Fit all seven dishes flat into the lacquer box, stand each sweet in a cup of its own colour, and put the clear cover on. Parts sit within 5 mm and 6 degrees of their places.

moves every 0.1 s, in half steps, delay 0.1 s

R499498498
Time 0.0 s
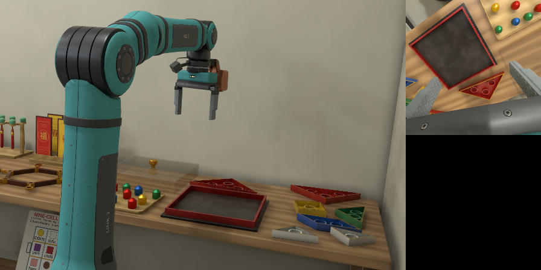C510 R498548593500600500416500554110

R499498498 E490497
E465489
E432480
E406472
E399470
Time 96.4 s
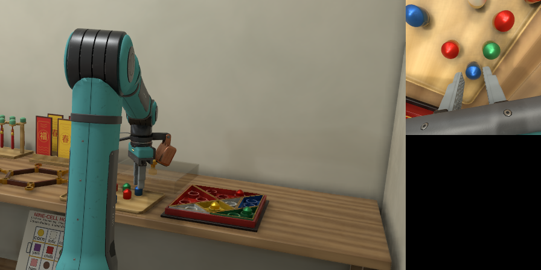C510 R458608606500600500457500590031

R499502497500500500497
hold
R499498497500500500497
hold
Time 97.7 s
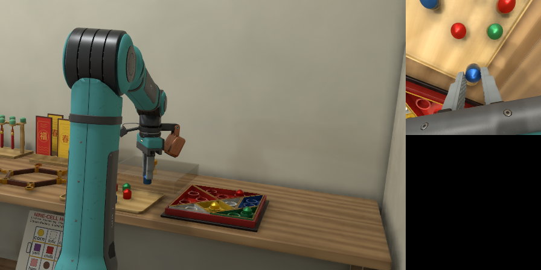C510 R467599605500600500457500590024

R655496476501500498500
R658498475
R660498476
R660498476
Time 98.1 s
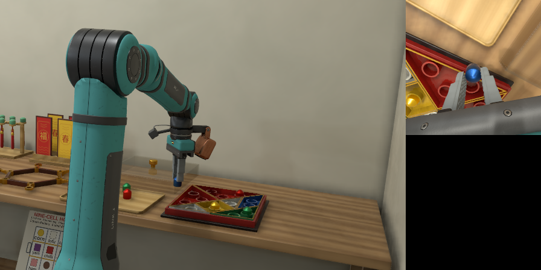C510 R488599602499600500457500590024

R660498476
R660498476
R658498475
R652500477
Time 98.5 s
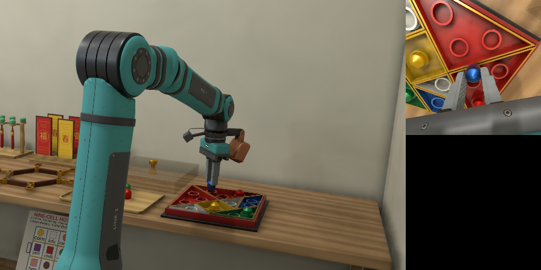C510 R514599599499600500457500590024

R634508479
R610516483
R574522489
R541520493
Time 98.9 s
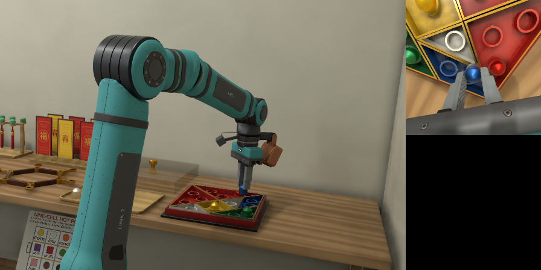C510 R540600595499600500457500590024

R517514497
hold
hold
hold
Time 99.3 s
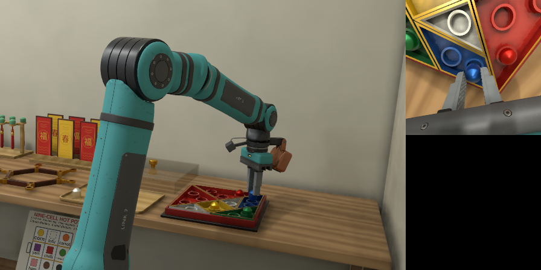C510 R546603594500600500457500590024

hold
hold
hold
R496496500
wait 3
